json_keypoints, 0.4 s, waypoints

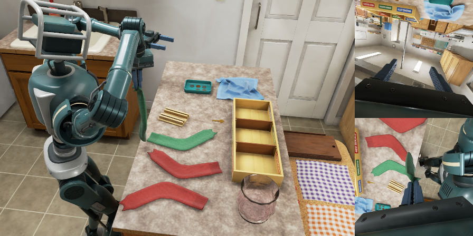R 265 -215 315, -1 0 -100, -100 6 1, 4. L 535 188 250, 69 -73 -1, 73 69 1, 85. Base. Camera 27 -1121 900, 31 72 -62, 92 -39 1
{"right": {"points": [265.8, -215.8, 435.4, 277.0, -216.2, 315.3, 253.1, -214.7, 315.5]}, "left": {"points": [452.8, 274.9, 251.3, 573.5, 223.9, 250.9, 497.2, 151.7, 249.4]}, "base": [0.0, 0.0, 0.000]}

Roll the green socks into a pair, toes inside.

{"right": {"points": [266.2, -213.0, 435.8, 278.1, -213.8, 315.7, 252.7, -212.2, 315.9]}, "left": {"points": [453.1, 277.4, 250.5, 573.7, 226.4, 250.2, 497.5, 154.2, 248.9]}, "base": [-1.6, -3.3, -0.007]}
